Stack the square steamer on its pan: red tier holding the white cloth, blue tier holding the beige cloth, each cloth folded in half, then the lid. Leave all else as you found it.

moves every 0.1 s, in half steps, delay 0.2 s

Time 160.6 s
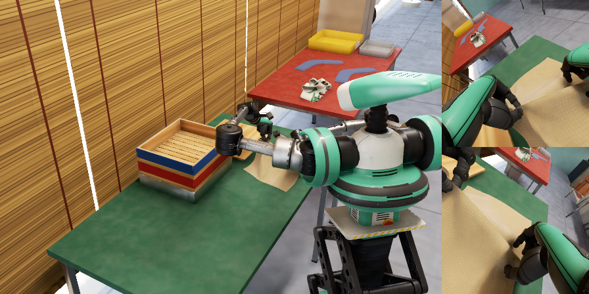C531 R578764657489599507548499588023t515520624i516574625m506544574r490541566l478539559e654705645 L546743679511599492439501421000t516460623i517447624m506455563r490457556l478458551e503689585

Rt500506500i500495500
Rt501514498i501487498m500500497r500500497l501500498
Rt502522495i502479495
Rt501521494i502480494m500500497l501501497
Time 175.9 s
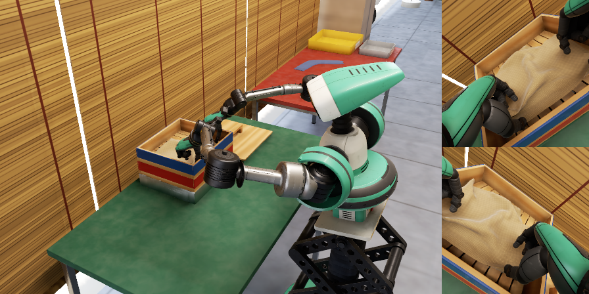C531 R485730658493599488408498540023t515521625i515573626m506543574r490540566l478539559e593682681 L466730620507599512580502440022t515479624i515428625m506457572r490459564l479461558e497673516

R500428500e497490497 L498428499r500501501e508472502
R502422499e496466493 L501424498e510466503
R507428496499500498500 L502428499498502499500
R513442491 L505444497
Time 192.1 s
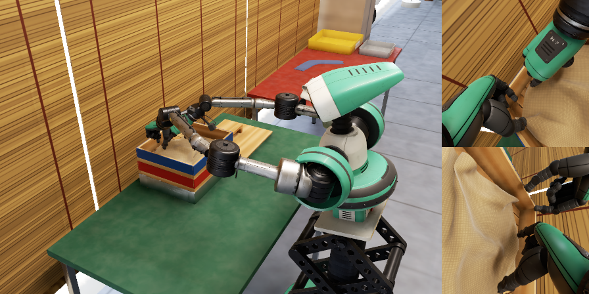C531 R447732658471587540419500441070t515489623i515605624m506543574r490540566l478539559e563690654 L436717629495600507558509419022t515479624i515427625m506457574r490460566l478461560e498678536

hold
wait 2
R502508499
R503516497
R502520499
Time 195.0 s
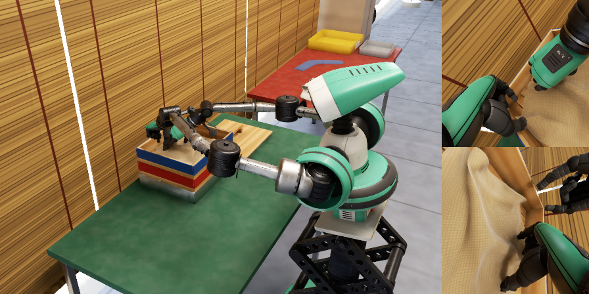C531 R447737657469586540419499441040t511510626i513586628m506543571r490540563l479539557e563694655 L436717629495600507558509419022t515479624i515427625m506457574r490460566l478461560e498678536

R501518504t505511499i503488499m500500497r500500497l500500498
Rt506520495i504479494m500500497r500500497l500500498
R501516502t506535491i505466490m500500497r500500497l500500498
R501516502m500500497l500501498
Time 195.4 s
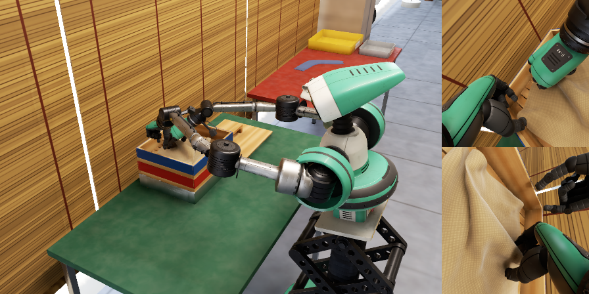C531 R447737657469586540419499441023t512521625i514575627m507543568r491540560l479539554e564693655 L436717629495600507558509419022t515479624i515427625m506457574r490460566l478461560e498678536

Rt503517495i503480494m500500497r500501498l500501498
R503512505i502489496m500501498
Ri502488496m500501498r499501499l500501499
Rt502511496i502487495m500501499r499501499
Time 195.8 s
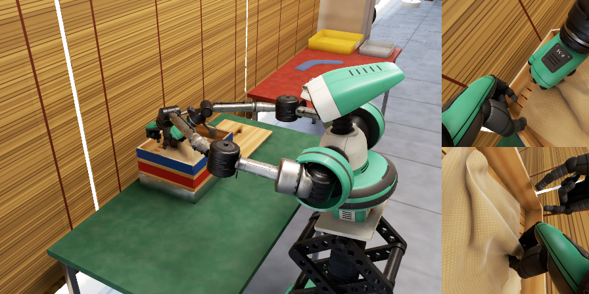C531 R447737657469586540419499441000t515541621i516556623m507544564r491540558l479540552e563694655 L436717629495600507558509419022t515479624i515427625m506457574r490460566l478461560e498678536

R501514504i503486495m500501499l500501499
Rt502512496i503485495r500501499l500501499
Rr500501499
Rt502513495i502484494r500502499
Rt502514495i502484493
hold
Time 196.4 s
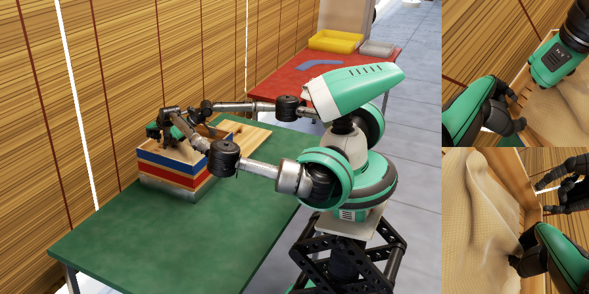C531 R447737657469586540419499441000t516541622i517556624m507545563r490543556l478542551e563693655 L436717629495600507558509419022t515479624i515427625m506457574r490460566l478461560e498678536

hold
R501506504t502515494 L499498502
R503492505i502483493 L498496499
R507468504 L501490490501504498500
R512444501499498498500t501512496i502486495 L506486479504508495500
R518430497499494498500t501506499i501492498 L509482467504508493500
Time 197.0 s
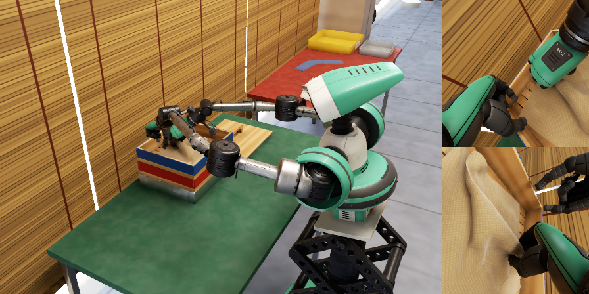C531 R448733657470587540419500441000t515541622i516556624m507545563r490543556l478542551e564692656 L436716628496600508556509418022t515479624i515427625m506457574r490460566l478461560e498677535

R520426495497494497500t501504499i501494498 L511482461504510493500
R519424497497494497500t501505499i501493498 L509482461504510493500
R521426500497494495500t501506498i502491497 L508484463505510491500
R521422498497492495500i501492498e504460501 L511484461503512490500
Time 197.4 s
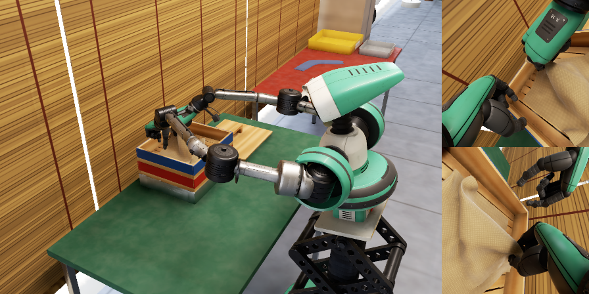C531 R452717657471588537422500437000t515540623i516556625m507545563r490543556l478542551e566686659 L438712620502599511550509414022t515479624i515427625m506457574r490460566l478461560e496678527

R521420498497492495500e503458497 L515482461502512492500
R524416496495494495500e502460492 L521482460503512490500
R525410492495492495500e501458488 L527484462503514488500
R528404489495490495500e502454484 L535486462499516487500
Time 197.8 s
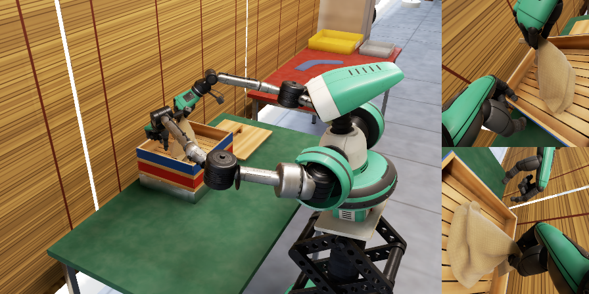C531 R456701656472590534425501434000t515540623i516556625m507545563r490543556l478542551e567678659 L441709613508599513544508411022t515479624i515427625m506457574r490460566l478461560e496678518

R530402488495490495500e501452480 L544488462497518487500
R532394488495490495500t501509497i502490496 L550484462499518487500e504496462
R535396485495490495500t501507498i502492497 L554488461497518487500e506496462
R538394482495488495500t501509497i502490496 L554486461497518487500
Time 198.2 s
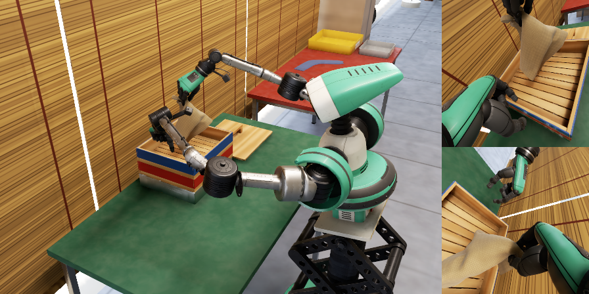C531 R463680654473592528431501428000t515540623i516556625m507545563r490543556l478542551e567667654 L450706604518598511533505406022t515479624i515427625m506457574r490460566l478461560e496679510

R541404478495488495500t501508498i501491497 L554492463497518487500
R552418471495490495500 L552492469497516487500
R565436466497490495500t501511496i502488495 L549492474497516487500
R576458465497490495500t501509497i502489496 L544494483499514489500
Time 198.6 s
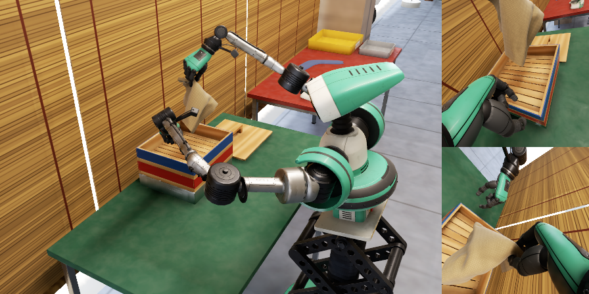C531 R472659648473594523437501422000t515540623i516556625m507545563r490543556l478542551e567655645 L462704596528596507520501402022t515479624i515427625m506457574r490460566l478461560e498679503

R584478459497492495500t501512496i502487495 L539496488500510492500
R588494454495492495500t501514495i502484494 L536496489500508492500
R594502447495492495500t502516493i503482492e550518566 L534498491500508492500e503498488
R596506446496492493500t502518492i504480491e553516556 L533498493500508492500
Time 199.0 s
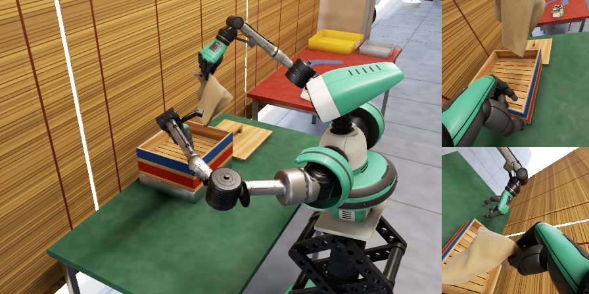C531 R492653637475595518443501418000t515541623i516556625m507545563r490543556l478542551e577657661 L472702593535594504511500401022t515479624i515427625m506457574r490460566l478461560e499681499

R598510444496492493500t502520491i504478490e547514546 L535496493500510492500
R594524447495492495500 L535498495500510494500
R582546450497494495500 L532502498500508494500
R561568461497494495500t502519492 L526502503500506494500
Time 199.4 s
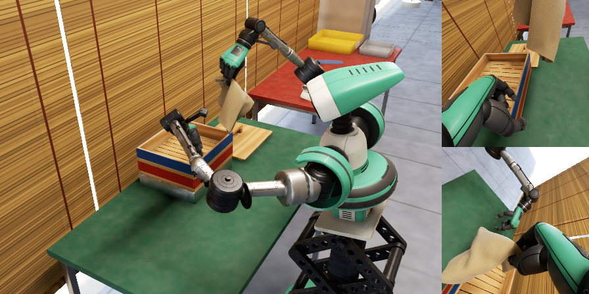C531 R512657626477596516448501414000t516541623i517556625m507545563r490543556l478542551e588661672 L480702591539592502504500400022t515479624i515427625m506457574r490460566l478461560e499681497

R534588474 L521504508501506496500
R516588486e525542528 L514504510501506498500
R507568491e524528519 L508504508501504498500
R504540495e510516509 L505502505
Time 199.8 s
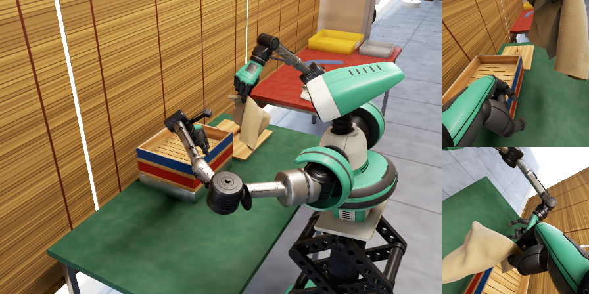C531 R519672621478596514450501413000t516541623i517556625m507545563r490543556l478542551e594670679 L484703593542591500501500400022t515479624i515427625m506457574r490460566l478461560e499682497

R503516497t501513495i502485494
Rt500507498i500491497
hold
R500500500
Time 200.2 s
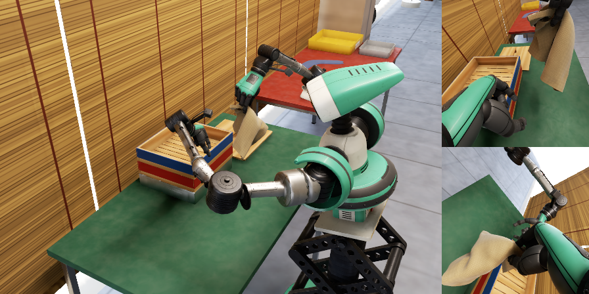C531 R519677620478597514450501413000t516541623i517556625m507545563r490543556l478542551e596672680 L484703593542591500500500400022t515479624i515427625m506457574r490460566l478461560e499682498

Rt501508497
Ri502490496
hold
hold
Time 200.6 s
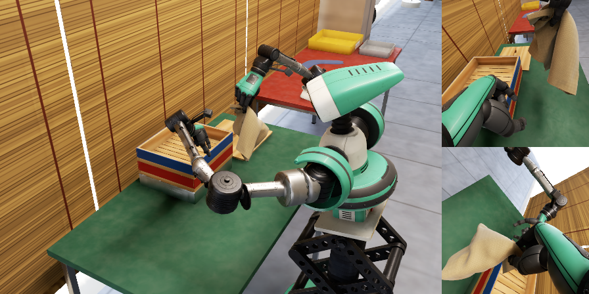C531 R519677620478597514450501413000t515540624i516556625m507545563r490543556l478542551e596672680 L484703593542591500500500400022t515479624i515427625m506457574r490460566l478461560e499682498

hold
hold
hold
hold
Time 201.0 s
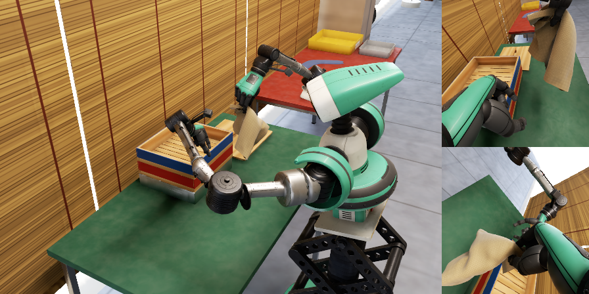C531 R519677620478597514450501413000t515540623i517556625m507545563r490543556l478542551e596672680 L484703593542591500500500400022t515479624i515427625m506457574r490460566l478461560e499682498

hold
hold
hold
hold
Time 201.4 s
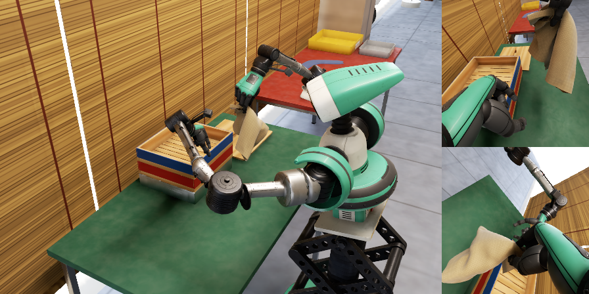C531 R519677620478597514450501413000t515540623i517556625m507545563r490543556l478542551e596672680 L484703593542591500500500400022t515479624i515427625m506457574r490460566l478461560e499682498

hold
hold
hold
hold
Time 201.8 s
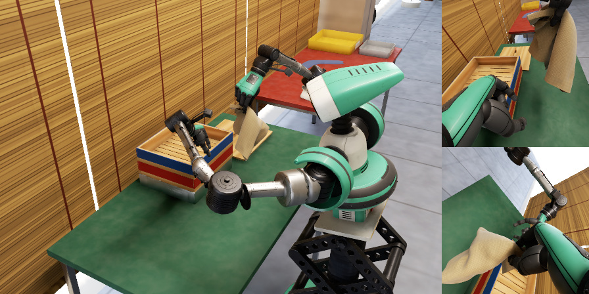C531 R519677620478597514450501413000t515540623i517556625m507545563r490543556l478542551e596672680 L484703593542591500500500400022t515479624i515427625m506457574r490460566l478461560e499682498

hold
hold
hold
hold
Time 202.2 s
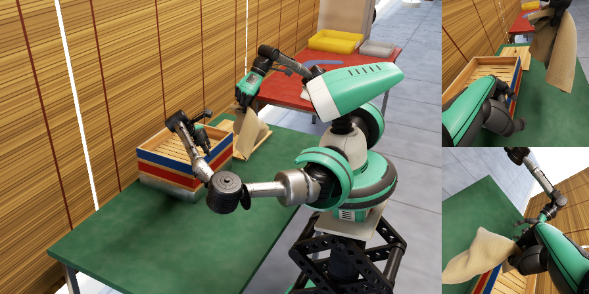C531 R519677620478597514450501413000t515540623i517556625m507545563r490543556l478542551e596672680 L484703593542591500500500400022t515479624i515427625m506457574r490460566l478461560e499682498

hold
hold
hold
hold
hold
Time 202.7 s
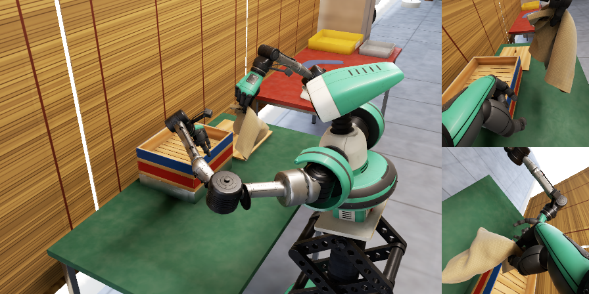C531 R519677620478597514450501413000t515540623i517556625m507545563r490543556l478542551e596672680 L484703593542591500500500400022t515479624i515427625m506457574r490460566l478461560e499682498

R503500497500498500500 L505498505498506499500
R504502493500496500500 L511496513498512499500
R507506491500492500500 L515494521498516499500
R509506490500488500500 L518494526498522499500
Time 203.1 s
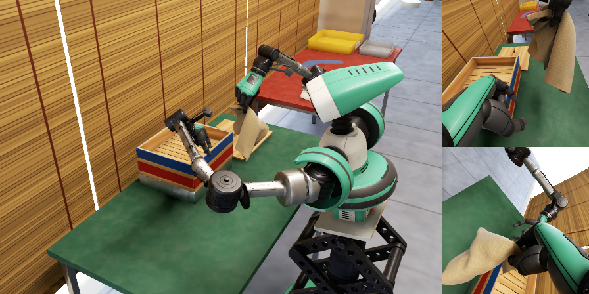C531 R520678619478597514451501413000t515540623i517556625m507545563r490543556l478542551e596672680 L485703595542591498496499400022t515479624i515427625m506457574r490460566l478461560e498682500

R512506487498486501500 L520494533499526498500
R513508485498486501500 L523492536499528498500
R512510487500486500500 L523492536498528499500e496486561
R513508485500486500500 L523492536498530499500
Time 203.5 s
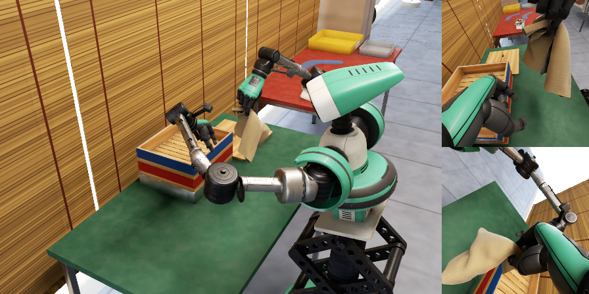C531 R522679616476597510460500408000t515540623i517556625m507545563r490543556l478542551e595674680 L489702601542590489477498403022t515479624i515427625m506457574r490460566l478461560e496681511

R515508483498486499500 L523492536498530499500
R513510485498486499500 L526494534496528499500
R510508488500486500500 L526494534496528499500
R510506488500488500500 L526494532498528499500
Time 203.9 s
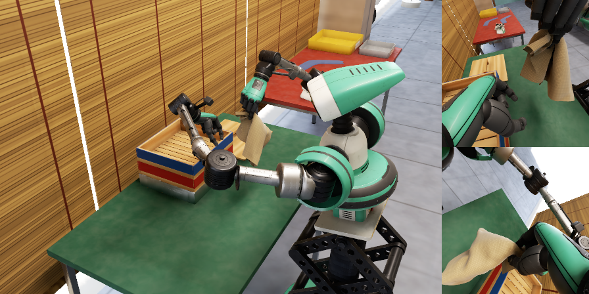C531 R524681613475597507470500405000t515540623i517556625m507545563r490543556l478542551e595676680 L494700608539589478456497410022t515479624i515427625m506457574r490460566l478461560e496679526

R510504488500490500500 L529496529498526499500
R507504490500490500500 L534496528498524499500
R506504493500490500500 L534496526498522499500
R505504495500492500500 L534498526498522501500
